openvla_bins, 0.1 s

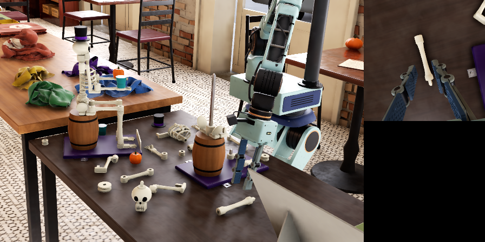R 170 163 1420, -22 95 22, -59 -31 75, 34. Base. Camera 741, 4 -93 -36

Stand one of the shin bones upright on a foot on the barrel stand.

128 130 128 128 128 128 62 128 128 128
